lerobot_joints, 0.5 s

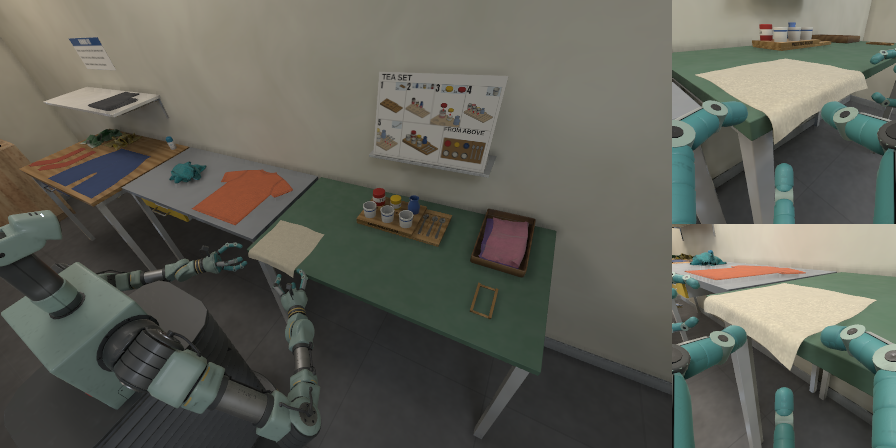R joints 14 47 -45 106 -164 -8 -29, 511 -136 0, 70 71 -3, 60 -62 -50, 70, tips 0 -43 147, 37 21 147, -37 22 146. L joints 14 47 -44 106 -161 -7 -33, 511 137 -1, 71 -70 -3, -60 -63 50, 70, tips 0 43 147, 37 -21 147, -37 -21 147. Torso joints 274. Base. Camera 40 -754 892, 60 46 -66, 51 -85 -13
{"right_j1.pos": 14.5, "right_j2.pos": 47.2, "right_j3.pos": -45.2, "right_j4.pos": 105.7, "right_j5.pos": -163.7, "right_j6.pos": -8.1, "right_j7.pos": -29.4, "right_grip.pos": 49, "right_thumb_x.pos": 0.0, "right_thumb_y.pos": -43.3, "right_thumb_z.pos": 146.6, "right_index_x.pos": 37.0, "right_index_y.pos": 21.4, "right_index_z.pos": 146.8, "right_middle_x.pos": -36.8, "right_middle_y.pos": 21.5, "right_middle_z.pos": 146.4, "left_j1.pos": 13.7, "left_j2.pos": 46.8, "left_j3.pos": -44.4, "left_j4.pos": 106.0, "left_j5.pos": -161.2, "left_j6.pos": -7.3, "left_j7.pos": -32.8, "left_grip.pos": 49, "left_thumb_x.pos": 0.0, "left_thumb_y.pos": 43.2, "left_thumb_z.pos": 146.6, "left_index_x.pos": 36.9, "left_index_y.pos": -21.2, "left_index_z.pos": 146.8, "left_middle_x.pos": -37.1, "left_middle_y.pos": -21.3, "left_middle_z.pos": 146.8, "t1.pos": 274.4, "forward.pos": 0.0, "left.pos": 0.0, "turn_left.pos": 0.0}

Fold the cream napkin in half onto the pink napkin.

{"right_j1.pos": 20.0, "right_j2.pos": 42.7, "right_j3.pos": -49.2, "right_j4.pos": 100.1, "right_j5.pos": -155.4, "right_j6.pos": -9.8, "right_j7.pos": -36.8, "right_grip.pos": 49, "right_thumb_x.pos": 0.0, "right_thumb_y.pos": -42.8, "right_thumb_z.pos": 146.6, "right_index_x.pos": 36.4, "right_index_y.pos": 20.6, "right_index_z.pos": 146.8, "right_middle_x.pos": -36.5, "right_middle_y.pos": 20.8, "right_middle_z.pos": 146.4, "left_j1.pos": 20.1, "left_j2.pos": 42.4, "left_j3.pos": -49.4, "left_j4.pos": 100.0, "left_j5.pos": -150.2, "left_j6.pos": -9.2, "left_j7.pos": -42.8, "left_grip.pos": 49, "left_thumb_x.pos": 0.0, "left_thumb_y.pos": 42.6, "left_thumb_z.pos": 146.6, "left_index_x.pos": 36.7, "left_index_y.pos": -20.7, "left_index_z.pos": 146.7, "left_middle_x.pos": -36.9, "left_middle_y.pos": -20.7, "left_middle_z.pos": 146.8, "t1.pos": 274.4, "forward.pos": 0.0, "left.pos": 0.0, "turn_left.pos": 0.0}
